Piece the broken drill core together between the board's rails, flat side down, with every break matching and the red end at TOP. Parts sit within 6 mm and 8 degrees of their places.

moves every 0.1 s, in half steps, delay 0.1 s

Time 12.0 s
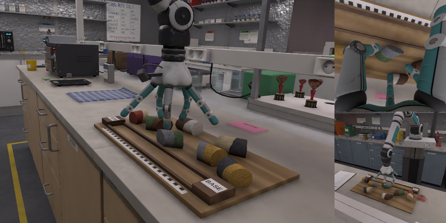C515 R503550414500600500513500599080t500452647i613463629m528539646r472538646l387463629e442410384

hold
hold
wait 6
R497508499t500503500m498498500r502498500
R497520497t500505500m497496500r503497500
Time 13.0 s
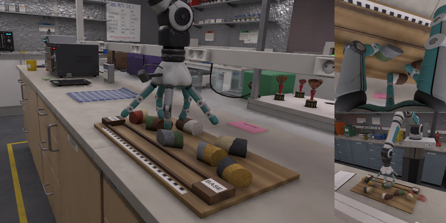C515 R503550414500600500512500599080t500452647i613463629m528539646r472538646l387463629e442411385

R499530496t500505500
R499536496t500505500m498496500r502497500
R499536498t500505500m498496500r502497500
R499530498t500505500m498496500r502497500
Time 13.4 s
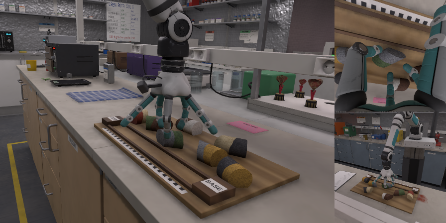C515 R503557414500600500512500599070t500458647i613463629m525535646r475535646l387463629e444415386

R499520498t500505500m497496500r502497500
R499512498t500505500m497496500r502497500
R499504498t500505500r502497500
Rt500505500m497496500r502497500
